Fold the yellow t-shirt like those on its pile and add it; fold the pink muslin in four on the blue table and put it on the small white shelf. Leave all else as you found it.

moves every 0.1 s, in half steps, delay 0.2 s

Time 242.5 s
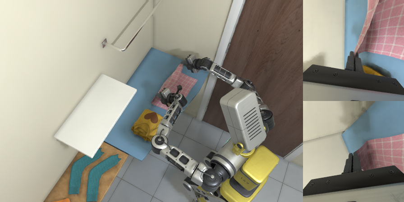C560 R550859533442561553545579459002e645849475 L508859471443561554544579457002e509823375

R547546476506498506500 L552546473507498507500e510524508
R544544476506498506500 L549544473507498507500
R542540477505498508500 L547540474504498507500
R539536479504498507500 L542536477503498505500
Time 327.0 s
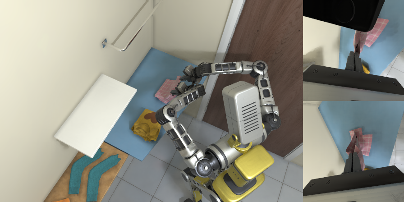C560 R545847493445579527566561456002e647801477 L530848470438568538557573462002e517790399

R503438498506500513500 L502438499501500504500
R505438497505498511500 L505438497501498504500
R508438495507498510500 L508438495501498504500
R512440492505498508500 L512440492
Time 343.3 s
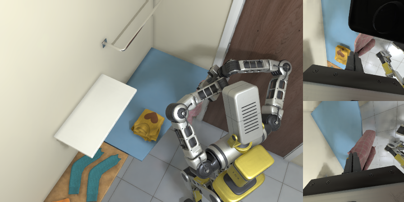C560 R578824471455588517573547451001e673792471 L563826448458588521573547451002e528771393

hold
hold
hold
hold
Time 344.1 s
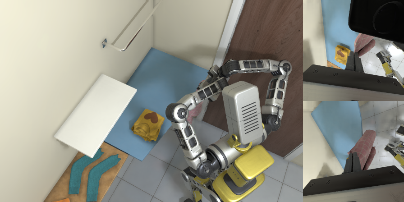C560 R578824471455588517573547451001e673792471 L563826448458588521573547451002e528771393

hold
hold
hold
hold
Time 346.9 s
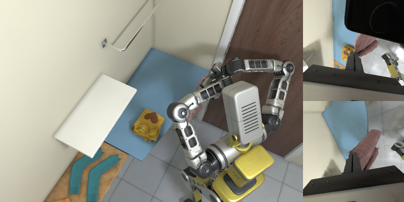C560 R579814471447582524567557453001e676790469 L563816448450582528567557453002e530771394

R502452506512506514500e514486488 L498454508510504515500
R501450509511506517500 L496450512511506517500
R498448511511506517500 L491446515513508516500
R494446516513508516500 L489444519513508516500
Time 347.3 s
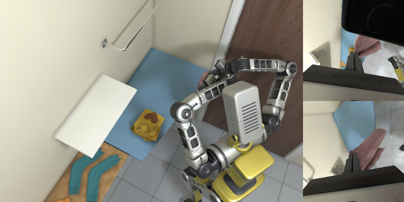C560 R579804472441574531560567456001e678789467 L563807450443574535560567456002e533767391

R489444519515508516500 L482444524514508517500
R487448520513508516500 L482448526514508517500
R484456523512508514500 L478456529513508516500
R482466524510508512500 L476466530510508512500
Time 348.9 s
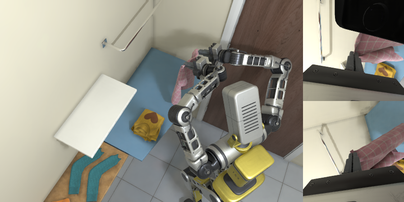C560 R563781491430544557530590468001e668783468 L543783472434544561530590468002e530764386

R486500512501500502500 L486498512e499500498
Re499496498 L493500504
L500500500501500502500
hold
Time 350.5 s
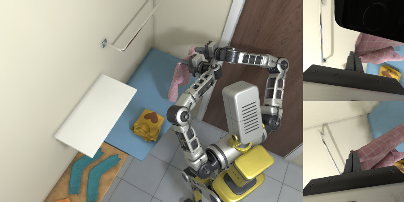C560 R558781495430542558529591469001e664783468 L538783476434542562529591469002e529764386

hold
hold
hold
hold
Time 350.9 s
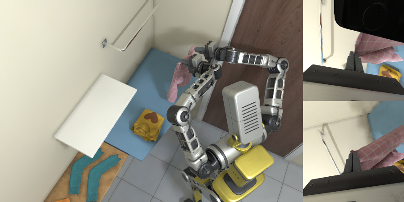C560 R558781495430542558529591469001e664783468 L538783476434542562529591469002e529764386

hold
hold
hold
hold
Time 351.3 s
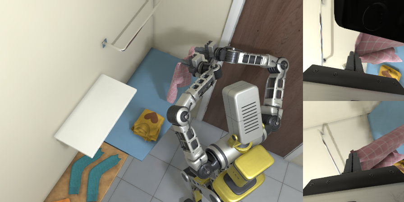C560 R558781495430542558529591469001e664783468 L538783476434542562529591469002e529764386

hold
hold
hold
hold
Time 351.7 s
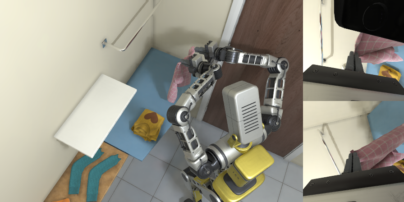C560 R558781495430542558529591469001e664783468 L538783476434542562529591469002e529764386

hold
hold
hold
hold
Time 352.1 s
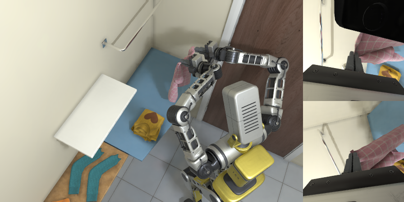C560 R558781495430542558529591469001e664783468 L538783476434542562529591469002e529764386

hold
hold
hold
hold
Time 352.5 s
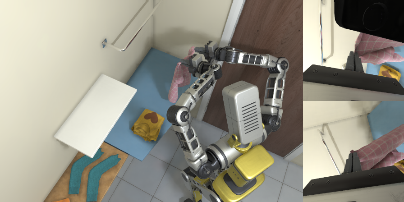C560 R558781495430542558529591469001e664783468 L538783476434542562529591469002e529764386

hold
hold
hold
hold
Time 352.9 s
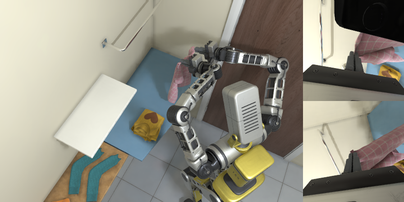C560 R558781495430542558529591469001e664783468 L538783476434542562529591469002e529764386

hold
hold
hold
hold
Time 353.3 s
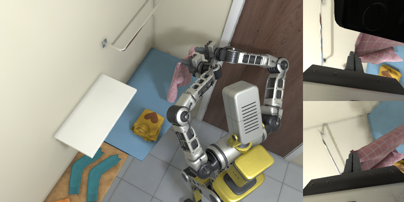C560 R558781495430542558529591469001e664783468 L538783476434542562529591469002e529764386

hold
hold
R500498500500500500514
R501498502500500500518
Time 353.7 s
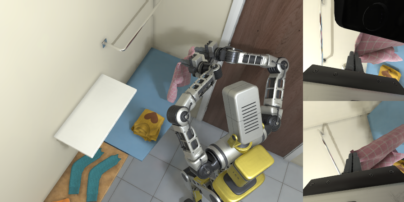C560 R558781495430542558529591469001e664783468 L538783476434542562529591469002e529764386

R503496501
R504498499500500500512
R508498497
R509500496500500500510
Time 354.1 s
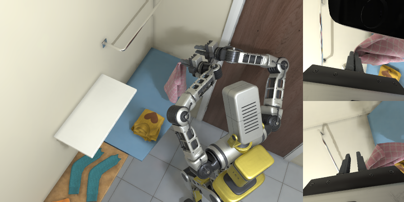C560 R559780495430542558529591469031e664783468 L538783476434542562529591469002e529764386

R511502495502500499500
R514508493504498499511 L500498500
R521518489511494498500 L500494500
R529528486517488496508 L501490502
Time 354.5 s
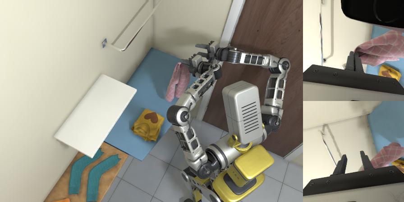C560 R561780495430542558529591470041e666783468 L538783476434542562529591469002e529764386

R532538484526484495500 L501488502
R532542484530484495500 L501486502
R528544484529484493500 L503484501
R523544487528484491500 L503482501
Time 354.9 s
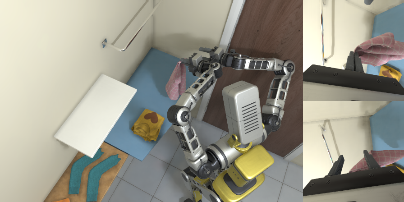C560 R567787491426535558534593487060e675788468 L538781476434542562529591469002e529764386

R518544488529484490500 L501480502
R516544487531484492500 L499478503
R511542488531486492500 L501478502
R510540489529488490500 L501480502
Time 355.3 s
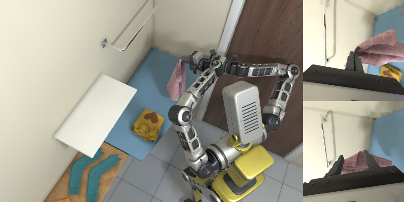C560 R572796488421527556540591512060e684796468 L539777477434542562529591469002e530764386

R507538488528488491500 L501482502
R506536491526488492500 L501482502
R504530492522490493500e517514493 L501484502
R503524493517494493500 L501488502
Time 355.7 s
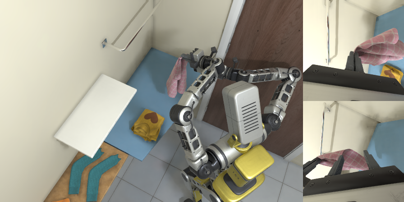C560 R574805486418520553543583535060e689802467 L539772477434542562529591469002e532763386

R502512496 L500492500
hold
R500502500500500500500
hold
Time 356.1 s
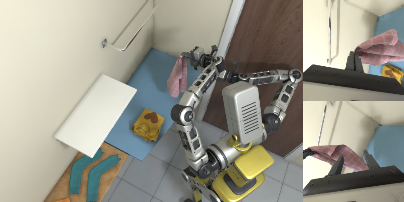C560 R574809485416518552544578545060e692805466 L539770477434542562529591469002e533763387

hold
hold
hold
hold
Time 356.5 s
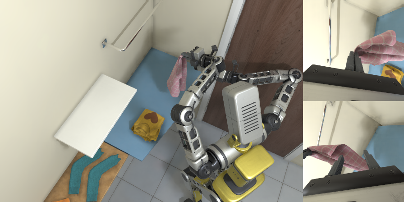C560 R574809485416518552544578545060e692805466 L539770477434542562529591469002e533763387

hold
hold
hold
hold
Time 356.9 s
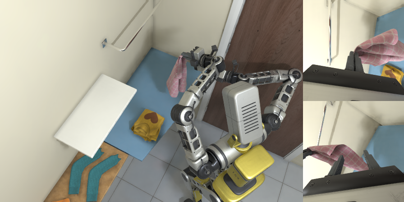C560 R574809485416518552544578545060e692805466 L539770477434542562529591469002e533763387

hold
hold
hold
hold
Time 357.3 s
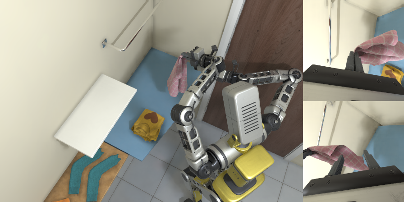C560 R574809485416518552544578545060e692805466 L539770477434542562529591469002e533763387

hold
hold
hold
hold
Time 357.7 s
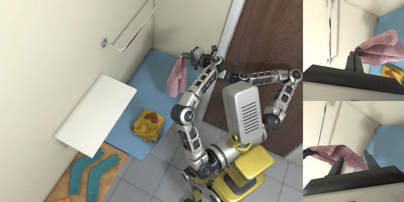C560 R574809485416518552544578545060e692805466 L539770477434542562529591469002e533763387

hold
hold
hold
hold
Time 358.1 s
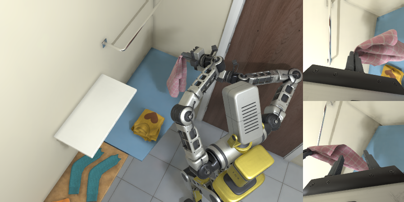C560 R574809485416518552544578545060e692805466 L539770477434542562529591469002e533763387

hold
hold
hold
hold
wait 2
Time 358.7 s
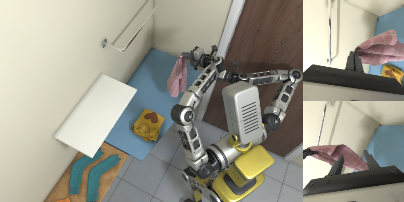C560 R574809485416518552544578545060e692805466 L539770477434542562529591469002e533763387

hold
hold
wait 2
Re501514504
Re498528508
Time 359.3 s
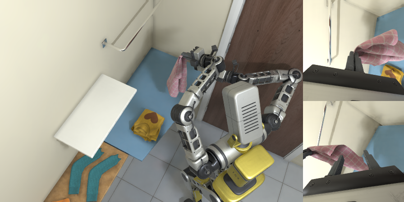C560 R574809485416518552544578545060e692805466 L539770477434542562529591469002e533763387

Re497534509
Re492536510
Re494534509
Re491534508
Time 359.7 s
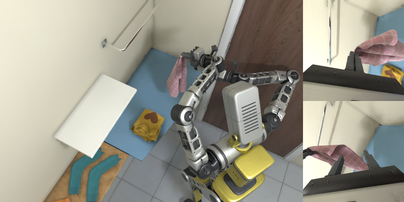C560 R574809485416518552544578545060e691809467 L539770477434542562529591469002e533763387

Re491536508
Re489538509
Re487542506 Le502498496
R498498501e484544508
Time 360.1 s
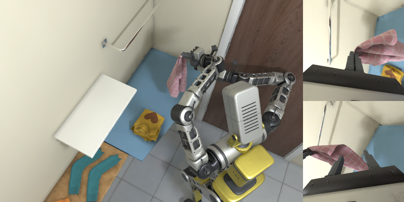C560 R574809485416518552544578545060e689817469 L539770477434542562529591469002e533763387

Re483540507
Re480546506
Re477552505
Re476550504
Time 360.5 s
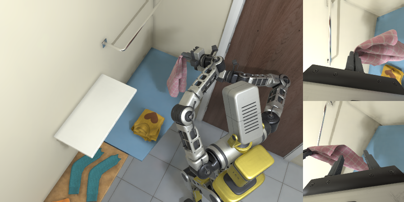C560 R574809485416518552544578545060e686826471 L539770477434542562529591469002e533762386

Re475548502
R500500500e481536500
Re493516500
hold
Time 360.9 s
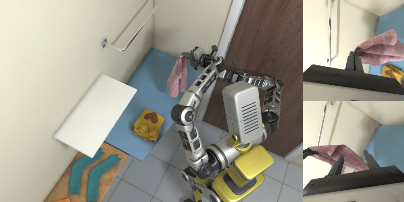C560 R574809485416518552544578545060e681836471 L539770477434542562529591469002e533762386

hold
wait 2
R499506498506496501500 L501498502500504500500
R497514495511494502500 L502496503500510500500
R497522492516492502500 L503496505500514500500
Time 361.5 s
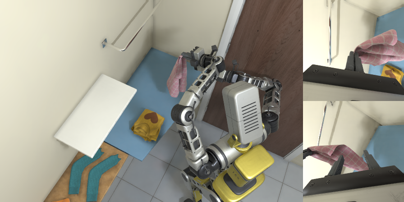C560 R574809485416518552544578545060e680838471 L539770477434542562529591469002e533762386

R495524492517490501496 L503496505500516500500
R495526492518490502500 L502496506500518500500
R493528490519490504500 L503496508500518500500
R493530490522488505500 L503494508500520500500
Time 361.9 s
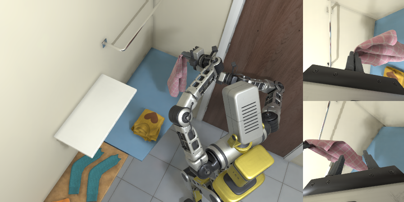C560 R574813484413512548541573555056e684840468 L540769478440542568526591467002e530762385

R492532491525488505500 L505494508500524500500
R491534489526490507500 L504494509500526500500
R491536489526490507495 L504492509500526500500
R492536488527488509500 L507492510500526500500
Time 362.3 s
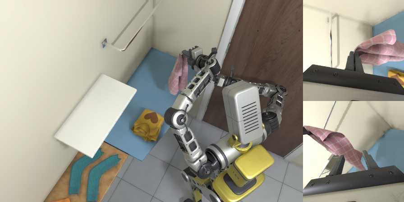C560 R572818482410503543534565568056e689845464 L540768479449542575521591464002e525764383

R492536488528488510500 L507492510500528500500
R491534489528490510500 L505494511500528500500
R491534489528492510500 L505494511502530499500
R492534491528494513500 L505492511502530499500e477516494
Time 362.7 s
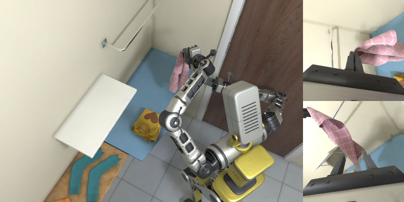C560 R570827479407488533523550583051e691854458 L542767482467542584513591460002e519767381

R492534491526494514494 L507492510500530500500
R490532492526494514500 L507490510500528500500
R491530494524494515500 L505492511500528500500
R491528494523496516500 L505494511500528500500
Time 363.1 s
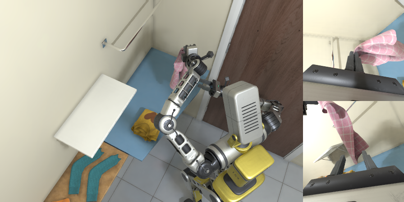C560 R568834477407473524515533593045e688868449 L543765484486542590504591458002e514771380

R493526493522498515500 L505494508500526500500
R493524493519498514500 L505494508500524500500
R494522494517498515500 L505494508500524500500
R493520497516498513500 L505494508500522500500
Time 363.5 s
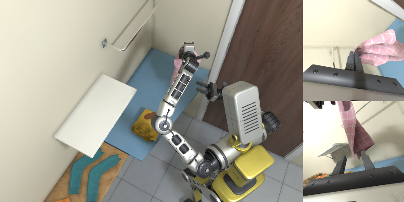C560 R567840475410460516509518598045e680880437 L544764486504542591496591458002e510775382

R493518497515498512500 L504494507500520500500
R493516497512500511500 L504496507500518500500
R494514499509500511500 L503496508502516499500
R496512498508500509500 L502496506500514500500
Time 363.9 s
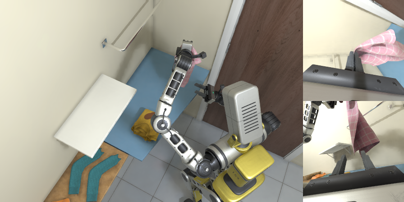C560 R565845474414450509506506600045e671886430 L545762488519542589489591459002e510779384

R496508498505500508500 L502496503500512500500
R499504498503500505500
hold
R500500500
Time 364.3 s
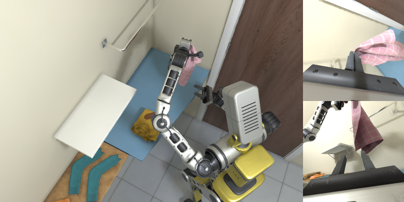C560 R564848474418443506506501600045e666889427 L546761489528542586485591461002e510781387

hold
hold
L500500500
hold
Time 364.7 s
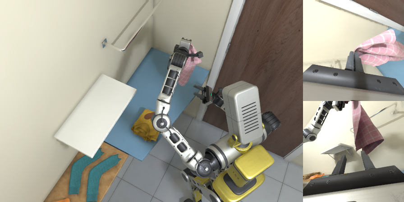C560 R564848474418443505506500600045e665889427 L546761489529542586485591461002e510781387

hold
hold
hold
hold
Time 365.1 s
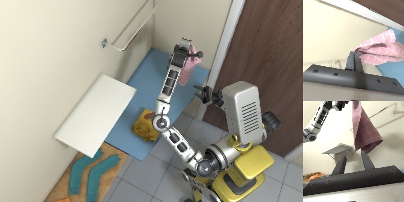C560 R564848474418443505506500600045e665889427 L546761489529542586485591461002e510781387

hold
hold
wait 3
R492498503e494498509
R481494508499500503500e483498514
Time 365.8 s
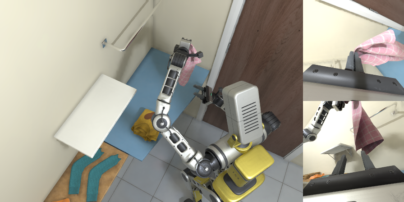C560 R564848474418443505506500600045e665889427 L546761489529542586485591461002e510781387

R473492510501500504500
R468488509502500506500
R462484511501500504500
R459482510501500504494
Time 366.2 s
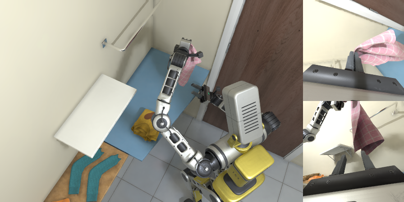C560 R560846475420441505506500600045e662889429 L546761489529542586485591461002e510781387

R458478509501500504500
R458476506501500504493
R462474504499500503500
R466474503499500503500
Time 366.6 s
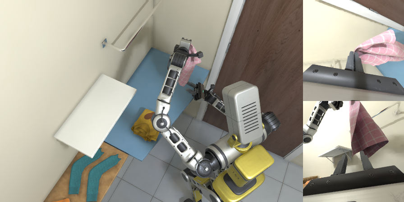C560 R551842477422438504506500600032e652889432 L546761489529542586485591461002e510781387

R472476501499500503500
R478484500
R487490499
hold
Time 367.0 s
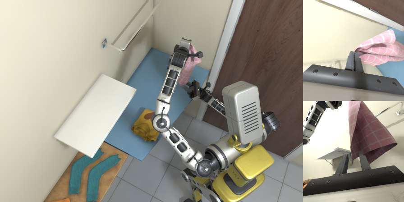C560 R544837478423436505506500600032e644887434 L546761489529542586485591461002e510781387

hold
hold
R500500500501500502488
hold
hold
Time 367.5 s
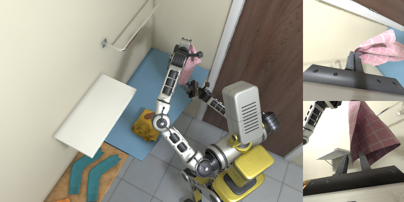C560 R543836478423436505506500600032e643887435 L546761489529542586485591461002e510781387

hold
R501500502499500498489
hold
R500500500500500500500
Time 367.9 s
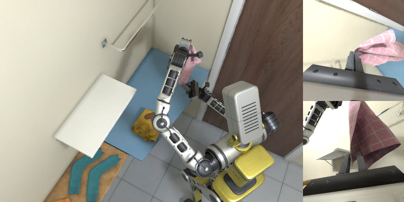C560 R543836478424436504506500600009e643887434 L546761489529542586485591461002e510781387

hold
R500500500500500500492
hold
hold
